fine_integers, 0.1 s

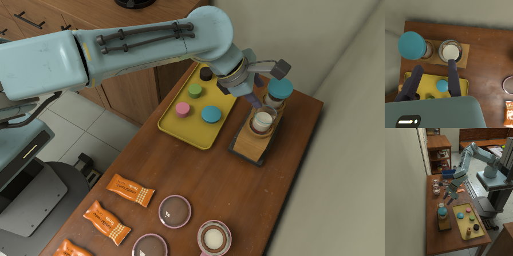R 669 456 201, 61 19 -77, 31 -95 2, 51. Camera 705 91 661, -23 44 -87, 86 51 3
66872,45604,20148,-28341,-4658,-10350,5065

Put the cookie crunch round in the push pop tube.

63062,48298,17942,-28155,-5147,-10276,5366
